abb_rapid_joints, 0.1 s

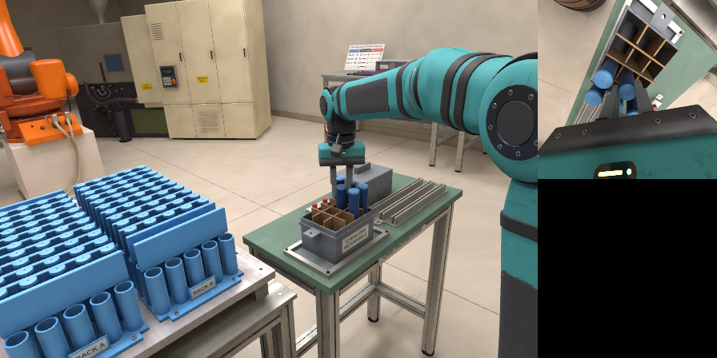R joints 51 3 100 0 77 16, 451 -490 134, 0 0 -100, 93 38 0, 26. Camera 211 358 536, 43 -82 -38, -90 -44 -8
MoveAbsJ [51.5,3.3,99.9,0.0,76.7,16.4], vmax, fine, tool0;
g_MoveTo 25.6;

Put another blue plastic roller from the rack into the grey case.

MoveAbsJ [51.5,3.4,99.9,0.0,76.8,16.3], vmax, fine, tool0;
g_MoveTo 35.6;
